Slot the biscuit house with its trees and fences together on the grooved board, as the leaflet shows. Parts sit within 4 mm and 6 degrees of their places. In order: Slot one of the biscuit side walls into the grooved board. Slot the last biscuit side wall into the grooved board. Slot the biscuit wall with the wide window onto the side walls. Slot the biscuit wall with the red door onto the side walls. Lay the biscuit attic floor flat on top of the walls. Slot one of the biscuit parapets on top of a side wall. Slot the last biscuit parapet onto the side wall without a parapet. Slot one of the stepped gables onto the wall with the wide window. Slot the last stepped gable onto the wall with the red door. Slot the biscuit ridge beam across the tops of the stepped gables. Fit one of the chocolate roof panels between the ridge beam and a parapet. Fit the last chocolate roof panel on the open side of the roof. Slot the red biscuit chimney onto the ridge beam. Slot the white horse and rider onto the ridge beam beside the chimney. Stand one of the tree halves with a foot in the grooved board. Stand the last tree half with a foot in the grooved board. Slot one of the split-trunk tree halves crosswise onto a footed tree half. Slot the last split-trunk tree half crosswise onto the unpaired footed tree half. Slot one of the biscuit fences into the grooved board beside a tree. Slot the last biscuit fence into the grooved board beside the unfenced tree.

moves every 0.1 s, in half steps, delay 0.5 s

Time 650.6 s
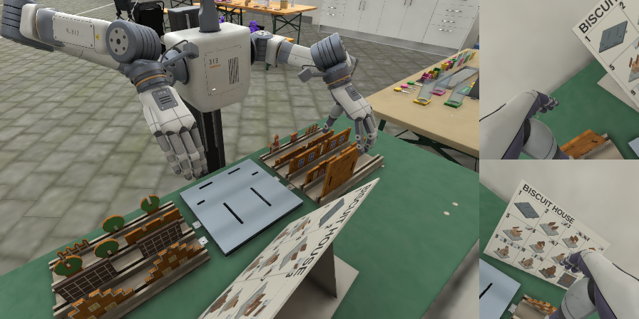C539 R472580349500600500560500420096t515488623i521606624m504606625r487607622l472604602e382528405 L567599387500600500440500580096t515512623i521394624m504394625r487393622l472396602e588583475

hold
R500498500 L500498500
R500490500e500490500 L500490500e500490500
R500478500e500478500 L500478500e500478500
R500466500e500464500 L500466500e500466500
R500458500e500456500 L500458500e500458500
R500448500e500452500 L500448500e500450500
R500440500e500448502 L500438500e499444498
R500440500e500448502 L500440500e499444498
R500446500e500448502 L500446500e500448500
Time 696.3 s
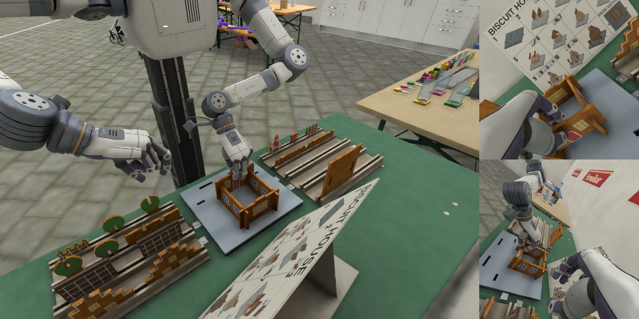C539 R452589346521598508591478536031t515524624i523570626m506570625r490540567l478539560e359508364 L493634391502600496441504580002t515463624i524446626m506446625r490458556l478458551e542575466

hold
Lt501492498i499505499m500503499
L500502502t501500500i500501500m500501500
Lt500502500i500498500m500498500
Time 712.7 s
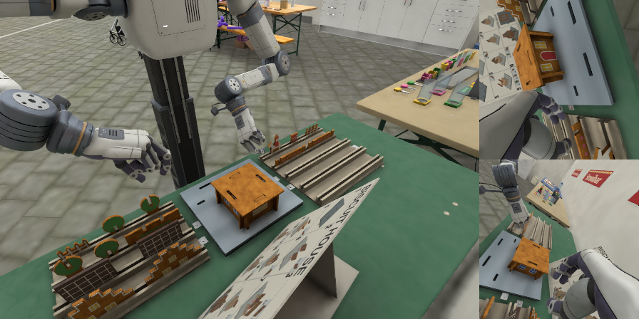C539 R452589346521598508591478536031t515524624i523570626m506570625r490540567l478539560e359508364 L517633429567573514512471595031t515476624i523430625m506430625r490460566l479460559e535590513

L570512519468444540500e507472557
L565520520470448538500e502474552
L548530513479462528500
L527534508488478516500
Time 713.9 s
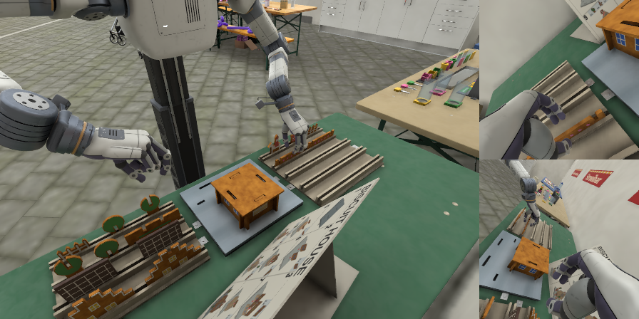C539 R452589346521598508591478536031t515524624i523570626m506570625r490540567l478539560e359508364 L544641436500600500440500580031t515476624i523430625m506430625r490460566l479460559e537581538

L500542500t500497500i500504500m500504500
L500532500t500497500i500504500m500504500
L500518500t500497500i500504500m500504500
L500508500t500497500i500504500m500504500
L500502500t500497500i500504500m500504500
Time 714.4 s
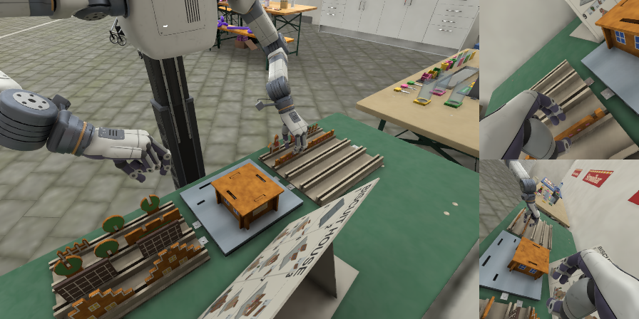C539 R452589346521598508591478536031t515524624i523570626m506570625r490540567l478539560e359508364 L544643436500600500440500580026t515474624i523433625m506433625r490460566l479460559e537581538

Lt500497500i500505500m500504500
Lt500496500i500505500m500504500
Li500505500m500504500
Lt500496500i500505500m500504500
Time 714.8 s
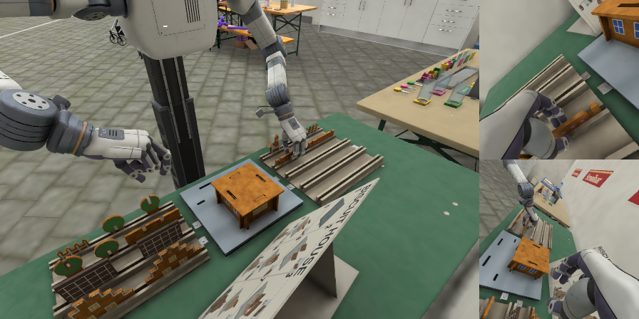C539 R452589346521598508591478536031t515524624i523570626m506570625r490540567l478539560e359508364 L544649436500600500440500580017t515470624i523438625m506437625r490460566l479460559e535583537

Lt500498500i500502500m500505500
Lt500499500m500501500
Lt500493498i499504498m500502498r500500499
L500498500t501486495i498507497m499505497r500500497l500500497
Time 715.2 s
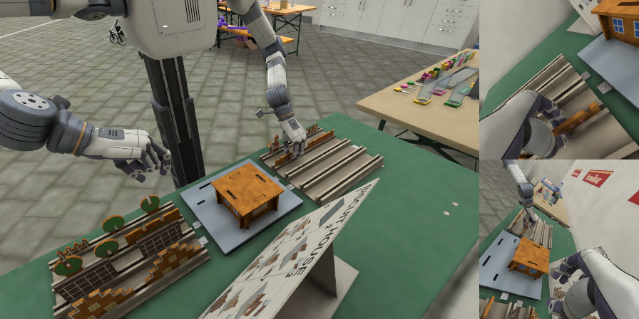C539 R452589346521598508591478536031t515524624i523570626m506570625r490540567l478539560e359508364 L544650436500600500440500580008t515466624i524443625m506443625r490460566l479460559e535583537

L500484500t501483493i498509496m499507496
L500464500r500500497
L498444500t502484494m500508496r500500497l501499498
L497426497500502500500i498509497l501499498
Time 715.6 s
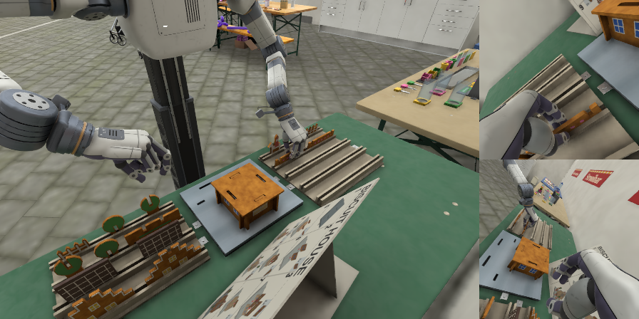C539 R452589346521598508591478536031t515524624i523570626m506570625r490540567l478539560e359508364 L544650436500600500440500580005t515465625i524445626m506446626r490460566l479460559e535583537

L489418485500510500500r500500497l500499498e535478492
L475416465500522500500
L462432450500534500500r500499497l500500498
L452452441500540502500
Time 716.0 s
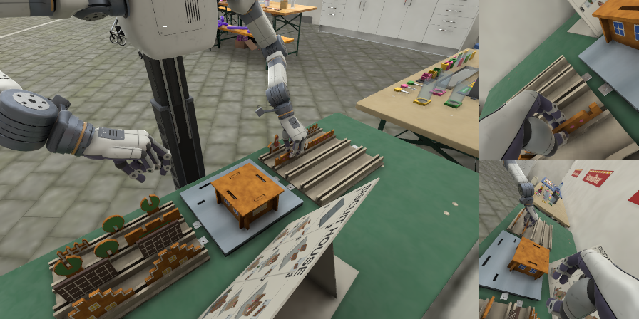C539 R452589346521598508591478536031t515524624i523570626m506570625r490540567l478539560e359508364 L544647436500600500440500580002t515463624i524446625m506446625r490460563l479460556e535582538

L449474439500542502500r500499498l500499498
L447484436500544502500
L449490437500544500500
L449490437500544500500r500499499l500500499
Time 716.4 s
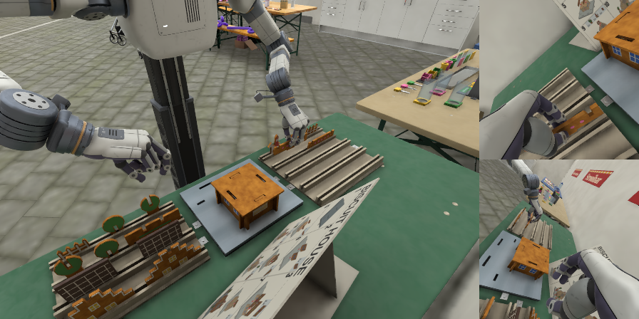C539 R451589346521598508591478536031t515524624i523570626m506570625r490540567l478539560e359507364 L543634434500600500443500582002t515463624i524447626m507446625r490460560l479459554e541579537

L449492439500542502500
L449490439500542502500
L449492439500544502500r499498499
L449490437498544501500
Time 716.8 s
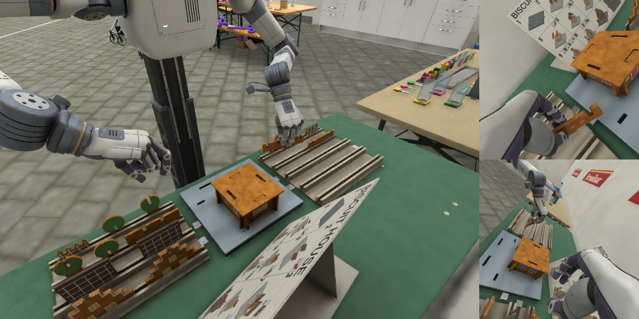C539 R451589346521598508591478536031t515524624i523570626m506570625r490540567l478539560e359507364 L533626422500600500470500595002t515463624i524447626m507446625r490459557l478458552e545580526

L449490437500544502500
L449490437500542502500
L449490437500542500500
L449490437498542501500
